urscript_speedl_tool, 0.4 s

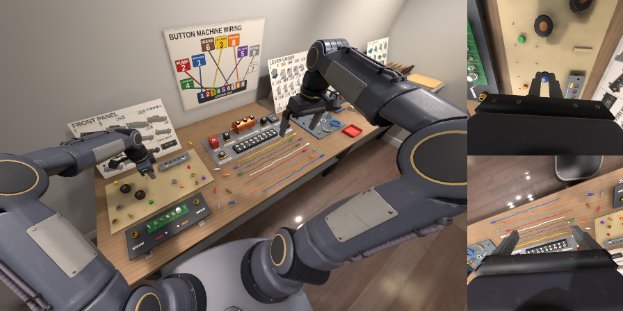R 222 349 423, 0 100 0, -95 0 -31, 110. L -368 591 398, -1 100 0, -53 -1 85, 15. Base. Camera 704, 0 76 66, 100 0 0

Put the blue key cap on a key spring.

speedl(in_tool([0.000, 0.000, 0.000, 0.00, 0.00, 0.00]), a=5) # right
rq_move(0) # right
speedl(in_tool([-0.022, -0.243, -0.001, 0.00, 0.00, 0.00]), a=5) # left
rq_move(255) # left
set_base([0.000, 0.000, 0.000])
